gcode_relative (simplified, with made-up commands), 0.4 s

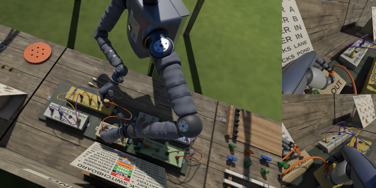R 353 214 98, 16 66 -74, 98 -19 5, 3, tips 15 34 124, 16 59 125, 7 45 62, -10 43 56, -22 42 50. L 416 360 98, 23 -62 -75, -94 -34 -1, 2, tips 15 -35 125, 15 -60 126, 7 -45 63, -10 -43 56, -22 -42 51. Base. Camera 378 626 1081, -23 -37 -90, -93 36 9

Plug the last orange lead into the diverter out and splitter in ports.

T1 G91 G1 X0.5 Y-0.2 Z-10.3 A0.6 B0.9 C0.0 S0.0
T2 G91 G1 X-0.2 Y-1.1 Z-9.4 A0.1 B0.4 C-0.1 S0.1
